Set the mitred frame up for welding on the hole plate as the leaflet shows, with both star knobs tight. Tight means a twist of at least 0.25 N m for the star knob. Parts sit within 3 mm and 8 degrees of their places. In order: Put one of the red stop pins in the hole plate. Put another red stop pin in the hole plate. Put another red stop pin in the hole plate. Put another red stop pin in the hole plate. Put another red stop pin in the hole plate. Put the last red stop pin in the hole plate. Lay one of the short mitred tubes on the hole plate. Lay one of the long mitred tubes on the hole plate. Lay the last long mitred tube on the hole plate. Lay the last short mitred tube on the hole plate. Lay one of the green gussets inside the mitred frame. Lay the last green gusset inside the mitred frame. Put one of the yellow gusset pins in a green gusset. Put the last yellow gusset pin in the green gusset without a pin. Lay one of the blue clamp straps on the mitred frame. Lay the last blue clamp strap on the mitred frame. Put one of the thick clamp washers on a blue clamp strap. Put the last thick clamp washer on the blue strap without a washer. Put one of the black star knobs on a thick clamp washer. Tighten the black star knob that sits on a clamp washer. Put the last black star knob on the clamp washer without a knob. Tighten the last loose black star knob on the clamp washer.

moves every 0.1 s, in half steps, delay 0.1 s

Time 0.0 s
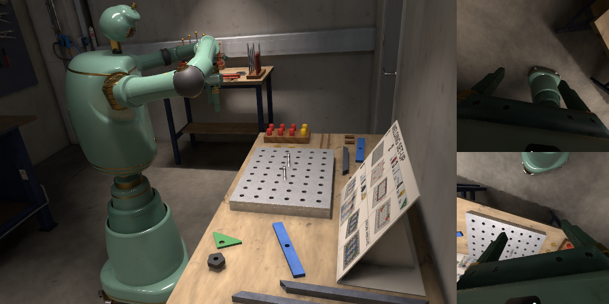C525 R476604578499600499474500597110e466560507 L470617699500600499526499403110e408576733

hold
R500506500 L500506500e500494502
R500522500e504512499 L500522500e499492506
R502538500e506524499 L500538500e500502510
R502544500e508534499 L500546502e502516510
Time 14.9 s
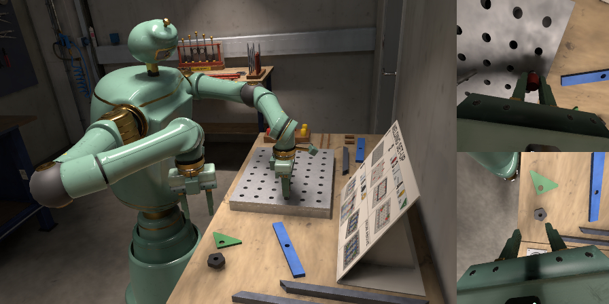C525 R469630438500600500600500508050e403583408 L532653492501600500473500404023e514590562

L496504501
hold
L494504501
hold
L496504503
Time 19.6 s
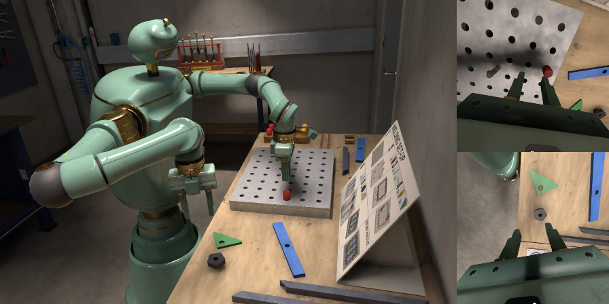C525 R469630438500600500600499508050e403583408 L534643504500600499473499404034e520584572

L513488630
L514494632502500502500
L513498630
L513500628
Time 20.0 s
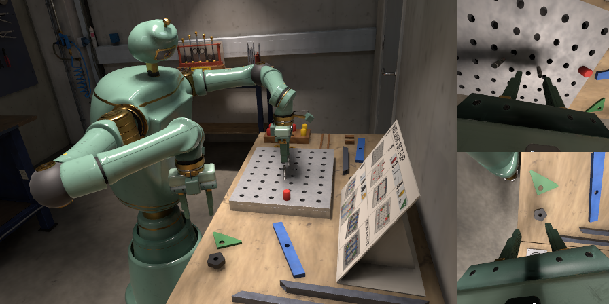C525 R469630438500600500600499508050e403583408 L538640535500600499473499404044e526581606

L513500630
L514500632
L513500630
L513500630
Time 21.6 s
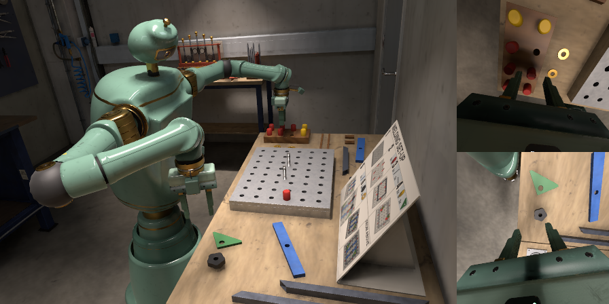C525 R469630438500600500600500508050e403583408 L548646629500600500473500404044e488586669

hold
hold
hold
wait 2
L490504502
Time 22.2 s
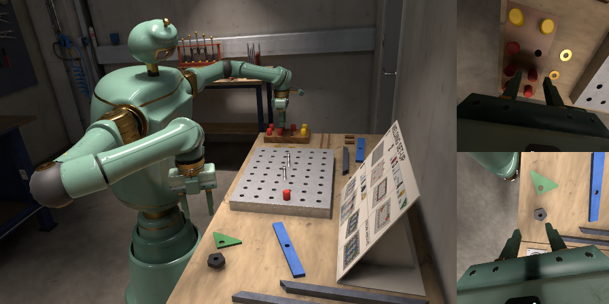C525 R469630438500600500600500508050e403583408 L548648629500600500473500404044e488586669

L482512501
L484534501
L492554499
L498550500
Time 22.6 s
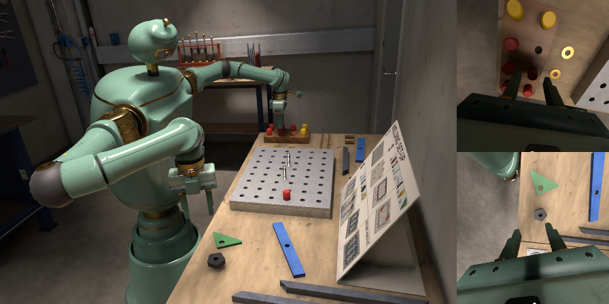C525 R469630438501600500600499508050e403583408 L546653630500600500473500404044e487587669

L498528500
L498512500
hold
hold
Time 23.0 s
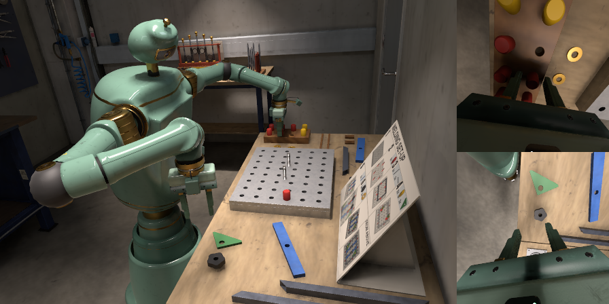C525 R469630438500600500600500508050e403583408 L546659630500600500473500404044e488588669

L500498500498500500470
hold
hold
hold
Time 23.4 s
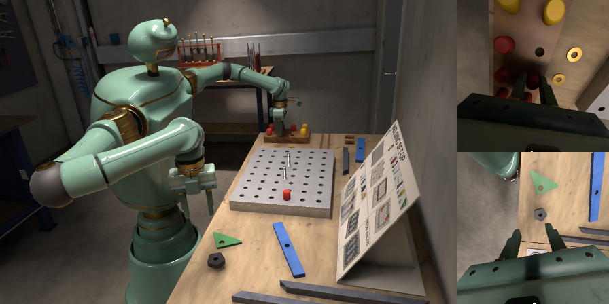C525 R469630438500600500600500508050e403583408 L546659630500600500473499404023e487588669

hold
hold
L500474500
L497448494
L484432464500504498500
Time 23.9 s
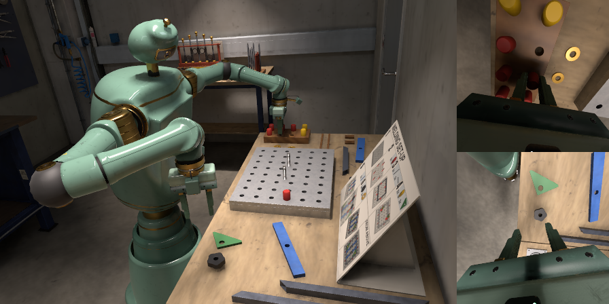C525 R469630438500600500600500508050e403583408 L546654629500600500473499404023e487587670

L468430428500506500500
L458446404502508502500
L453466388500508502500
L450480383500508500500e554490461
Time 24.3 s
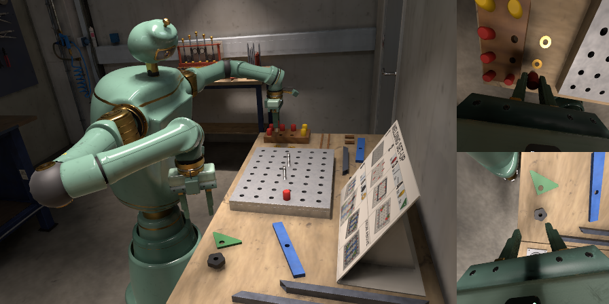C525 R469630438500600500600500508050e403583408 L538643610500600500468500405023e492586666

L448488381500510500500
L447490377498510500500
L448492379498508502500
L448494379498508500500
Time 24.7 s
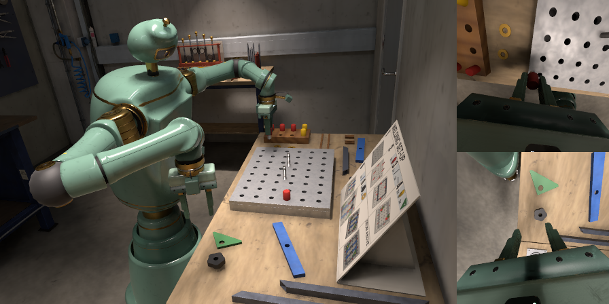C525 R469630438500600500600500508050e403582408 L528641588500600500463500407023e502584658

L448494379498510500500
L450492381498510500500
L449492379500508500500
L448496379500508500500
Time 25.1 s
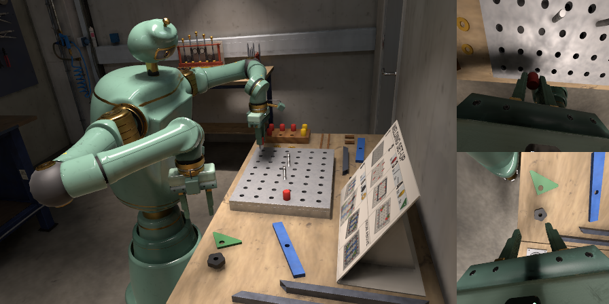C525 R469630438500600500600500508050e403582408 L518639562500600500457500410023e517582637

L448502379498510500500
L450512383498510500500
L451522388498508500500
L464536417498506500500
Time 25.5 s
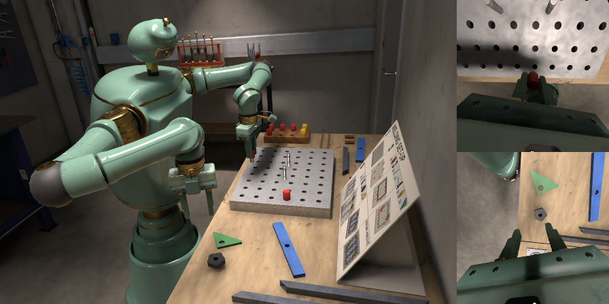C525 R469630438500600500600500508050e403582408 L506642534500600501450501413023e526580602

L478544451
L488538478
L495526493
hold
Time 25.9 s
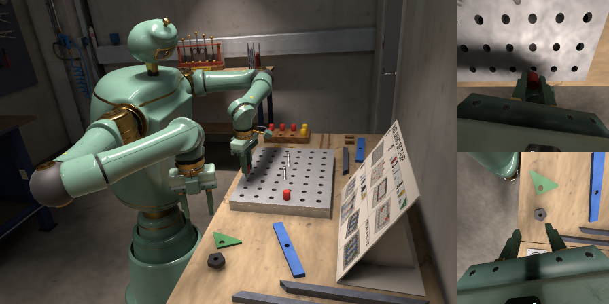C525 R469630438500600500600500508050e403582408 L503650527500600500449500414023e525586595

L500502500
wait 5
L500500500
L502502500
L502506500
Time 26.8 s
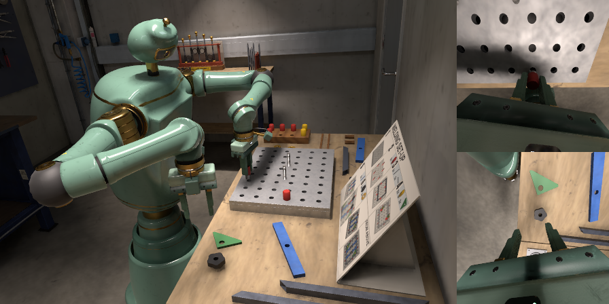C525 R469630438500600500600500508050e403582408 L503650527500600500449500414023e525586595

L500508500
L500508500
L500508500e501516504
L498510502
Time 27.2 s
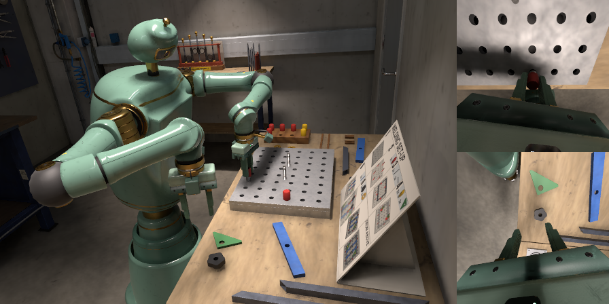C525 R469630438500600500600500508050e403582408 L503652527500600500449500414023e525587595

L498510502
L496510501
L496508501
L496510501
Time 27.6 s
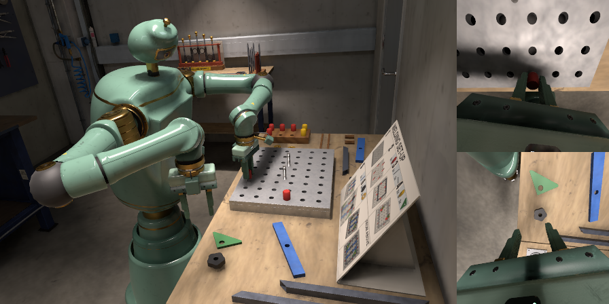C525 R469630438500600500600500508050e403582408 L504654527500600500449500414023e525590595

L496510501
L496506501
hold
hold
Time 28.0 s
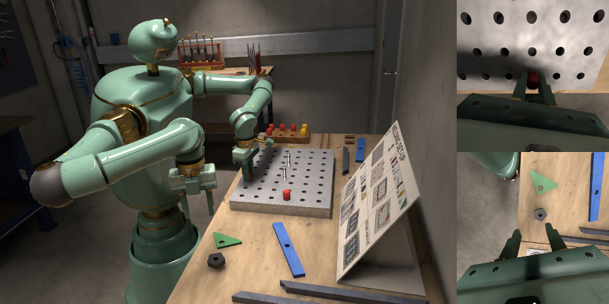C525 R469630438500600500600500508050e403582408 L504656527501600500449501414023e525592595

L498498500500500500500
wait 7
L498498500500500500514
L498498500500500500511
hold
hold
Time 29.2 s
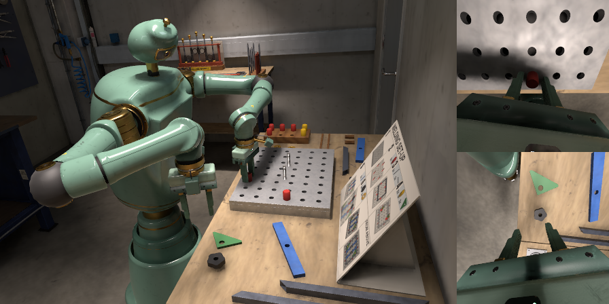C525 R469630438500600500600500508050e403582408 L503656527501600500449501414034e525591594

hold
L500484502
L498458502
L508446533
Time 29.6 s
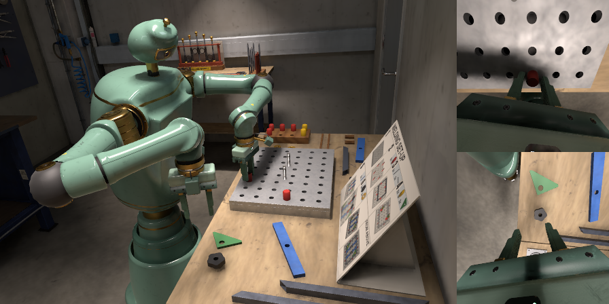C525 R469630438500600500600500508050e403583408 L503652527501600500449500414034e525588595

L524454581500500502510
L536470618e493486631
L540486631e479502645
L538492632
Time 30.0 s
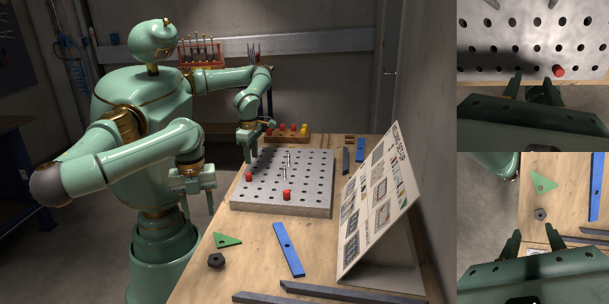C525 R469630438501600500600499508050e403582408 L509645545500600499449500414044e525584611

L538494632
L540494631
L540496633
L541496635
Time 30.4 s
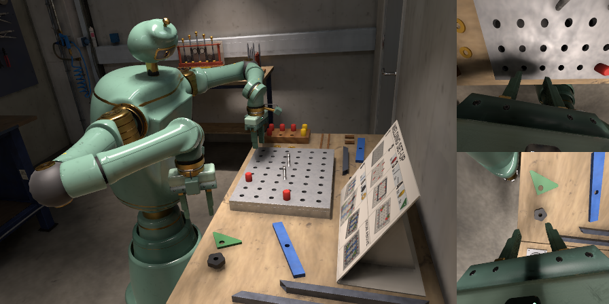C525 R469630438500600500600499508050e402582408 L518644573500600499449500414044e515584641

L540496633
L540496633
L540494633
L540496633500500500500
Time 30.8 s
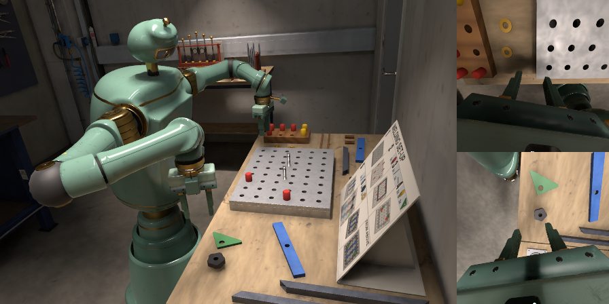C525 R469630438501600500600499508050e402582408 L528643604500600499449500414044e491585667

L541498635
L536506618502500500500
L528516595
L518522560
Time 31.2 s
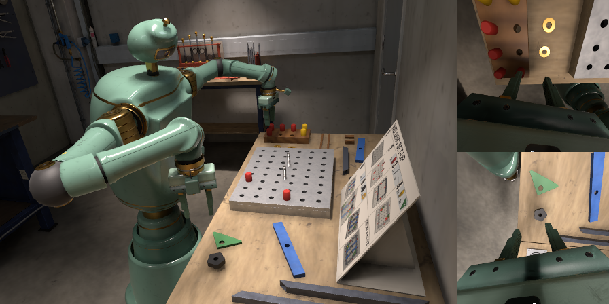C525 R469630438501600500600499508050e402582408 L535644629500600499449499414044e478585674

L506522525
L499518506
hold
hold
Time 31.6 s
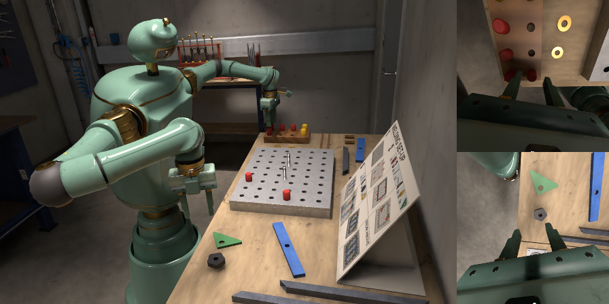C525 R469630438500600500600500508050e403582408 L536647632500600500449500414044e477585674

hold
hold
L491502506
L484510511
L485536509
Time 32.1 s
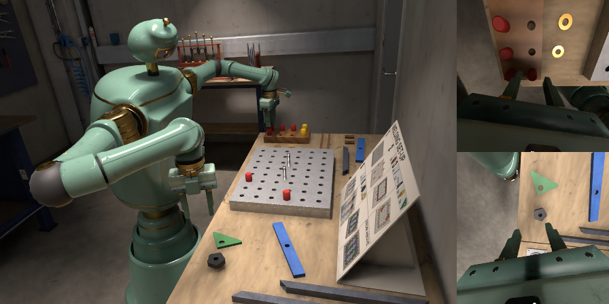C525 R469630438500600500600500508050e403582408 L534648633501600500449500414044e476585675

L492558503
L498550500
L498528500
L498510500
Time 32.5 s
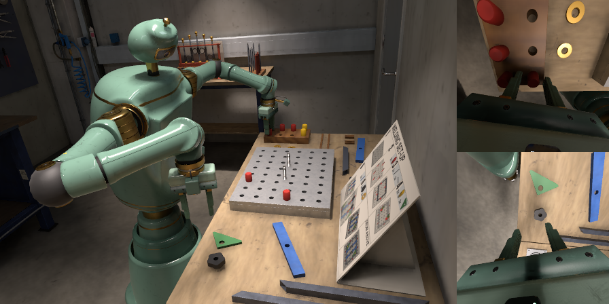C525 R469630438500600500600500508050e403582408 L533658634500600500449500414044e476586675

hold
hold
L500500500500500500470
hold
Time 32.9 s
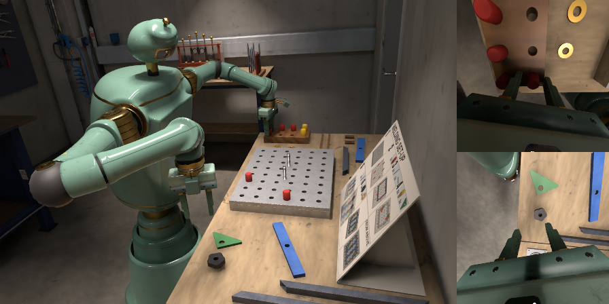C525 R469630438500600500600500508050e403582408 L533659634500600500449500414029e476586675

hold
hold
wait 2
L500472500
L497446492
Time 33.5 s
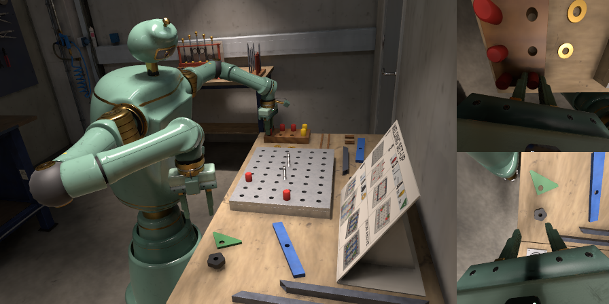C525 R469630438500600500600500508050e403582408 L533657634500600500449500414023e476586675

L487434458
L476440419
L472454391
L468472378
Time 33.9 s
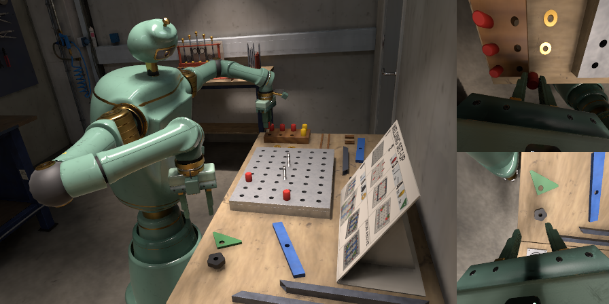C525 R469630438500600500600500508050e403582408 L529645619501600500449501414023e481585673

L465482372e583500452
L465488372e589494441
L465492372e595492423
L463496372
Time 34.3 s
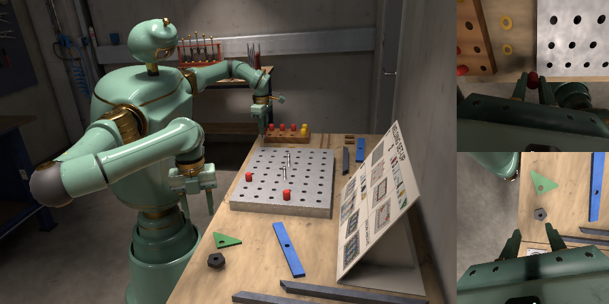C525 R469630438500600500600500508050e403582408 L523642595500600500449501414023e495585664

L463502374
L464508378
L472522405
L481532436
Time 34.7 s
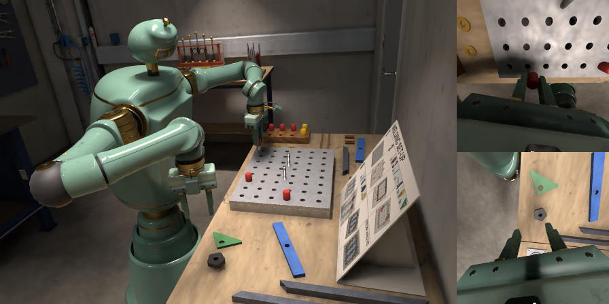C525 R469630438500600500600500508050e403582408 L515645567500600501449501414023e517585639

L490530467
L496522488
L498512498
hold
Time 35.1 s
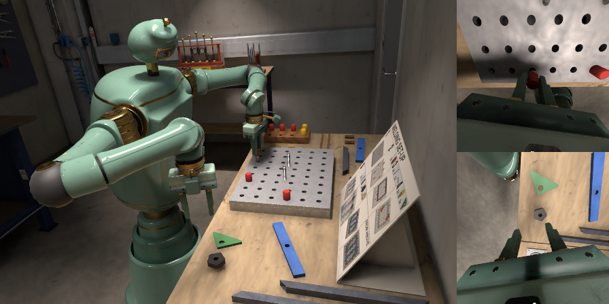C525 R469630438500600500600500508050e403582408 L514649563500600500449500414023e519588634

hold
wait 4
L500500502
L500504502
L500508502
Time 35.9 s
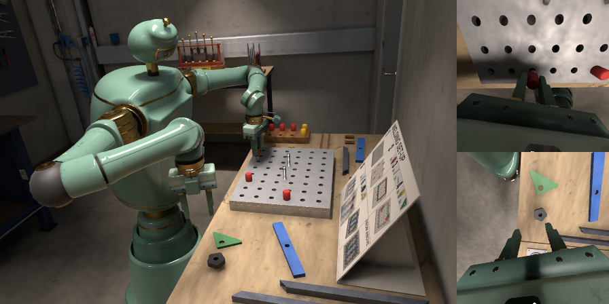C525 R469630438500600500600500508050e403582408 L514650563500600500449500414023e518589635

L500510502
L500510500
L500508500
L498508500
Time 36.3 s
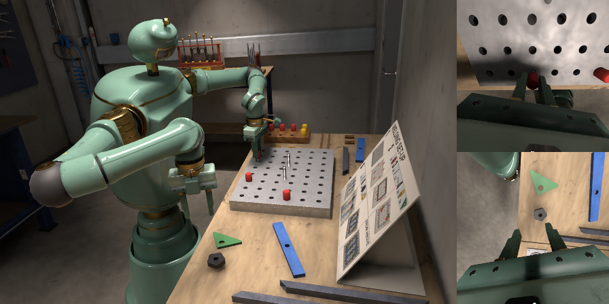C525 R469630438500600500600500508050e403582408 L515652563500600500449500414023e518590635

L498510500
L498510500
L498508500
L498508500
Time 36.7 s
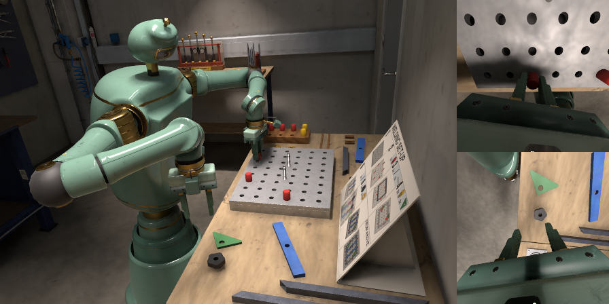C525 R469630438500600500600500508050e403582408 L515655563500600500449500414023e518591635

L498508500
L498506500
hold
L498500500
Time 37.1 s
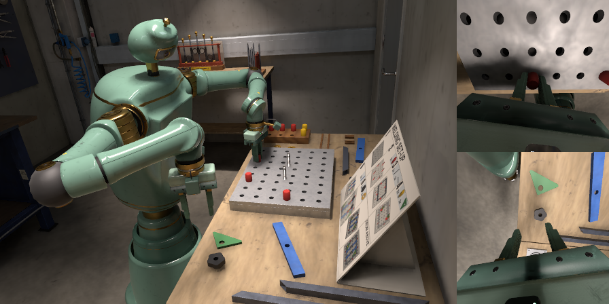C525 R469630438500600500600500508050e403582408 L515656563500600500449500414023e518593634

hold
hold
L498500500500500500515
L498500500500500500511
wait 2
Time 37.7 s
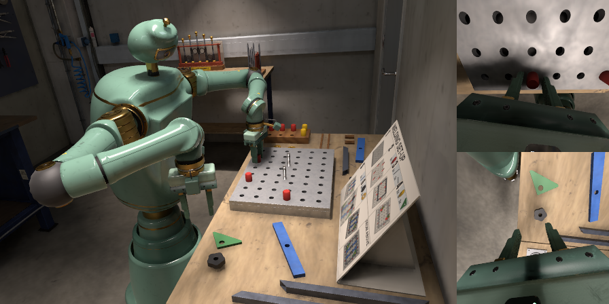C525 R469630438500600500600500508050e403582408 L515657563500600500449500414036e518593634

L500484502
L500458502
L514446522
L540452558
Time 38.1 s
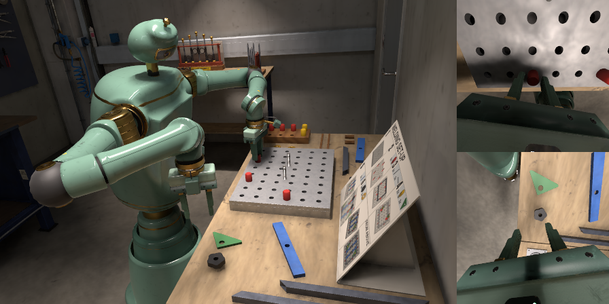C525 R469630438500600500600500508050e403582408 L515653563500600500449500414034e518590635

L560468591500500502510
L570480606
L571490608
L573494610
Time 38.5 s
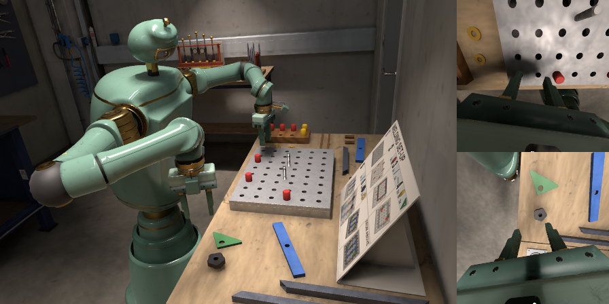C525 R469630438500600500600499508050e403582408 L528645583500600499449499414044e506586654

L575494611
L575494609
L575494611
L573494612
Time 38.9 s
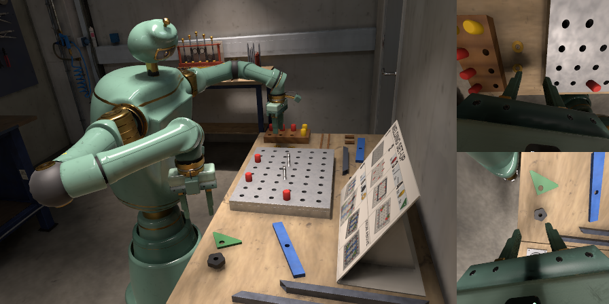C525 R469630438500600500600499508050e403582408 L542643603499600499449499414044e499586661

L573494612
L575496609
L567504596
L551516575
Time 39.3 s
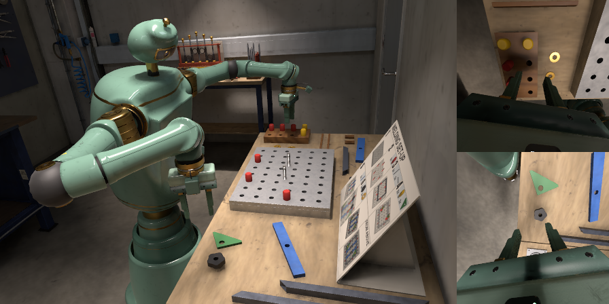C525 R469630438501600500600499508050e403582408 L559642630499600499449499414044e496587663

L532522547
L513522520
L503516504
hold
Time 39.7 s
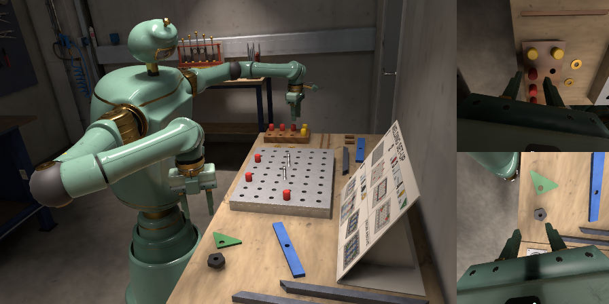C525 R469630438500600500600500508050e403582408 L565647638499600499449499414044e497588662

L500502500
hold
hold
hold
L488502502
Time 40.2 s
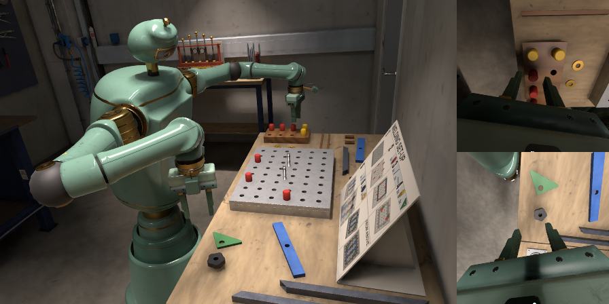C525 R469630438500600500600500508050e403582408 L565647638500600500449500414044e497588662

L481512505
L483536505
L492558501
L496550501
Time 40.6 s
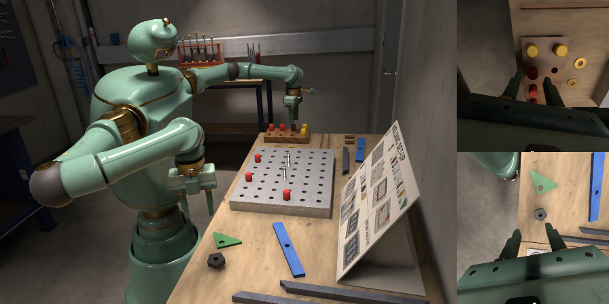C525 R469630438501600500600499508050e403582408 L562651639500600500449500414044e495589664

L498530500
L498510500
hold
hold
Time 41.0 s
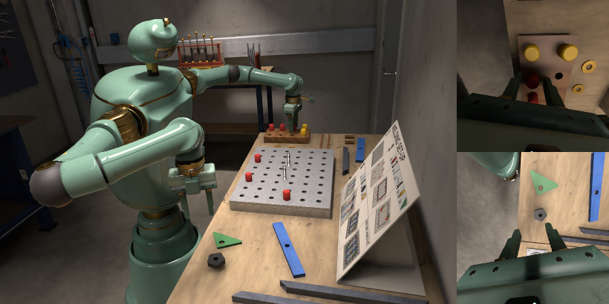C525 R469630438500600500600500508050e403582408 L562659639500600500449500414044e495591664

L500500500500500500470
hold
hold
hold
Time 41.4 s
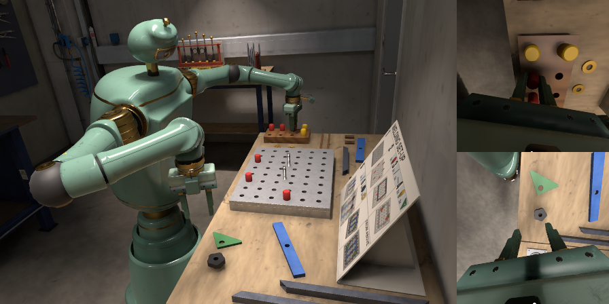C525 R469630438500600500600500508050e403582408 L562659639500600500449500414023e495591664

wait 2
L500474500
L501446496
L503424471
L506418440
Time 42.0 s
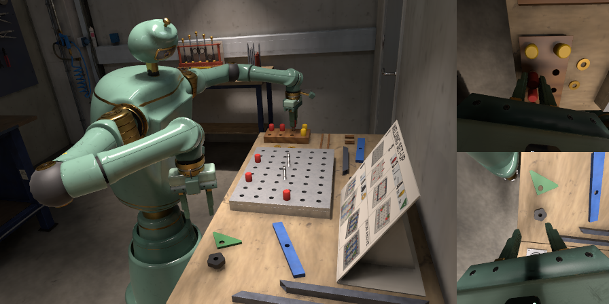C525 R469630438500600500600500508050e403582408 L562649637500600500449500414023e495589664

L513440405e541480467
L515470382
L518488373502500500500
L515496372
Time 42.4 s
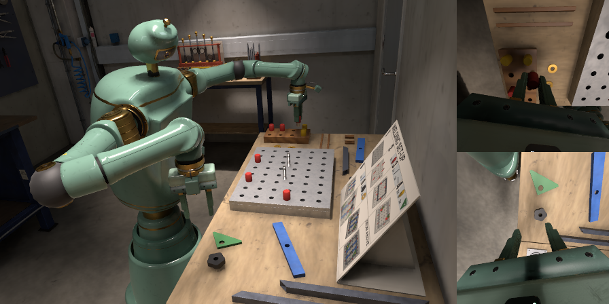C525 R469630438500600500600500508050e403583408 L565641614500600501449500414023e506586654

L516498374
L515498372
L516498374
L515498372
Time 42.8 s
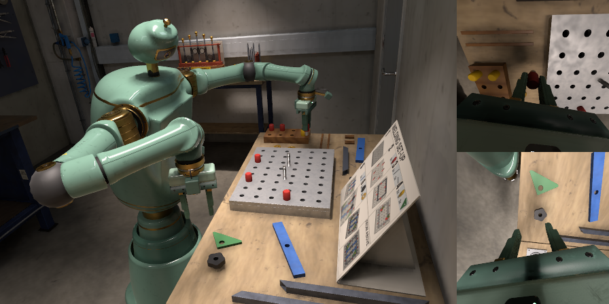C525 R469630438500600500600500508050e403583408 L569641590499600501449500414023e515586641

L515498372
L516498374
L516504374
L515512382
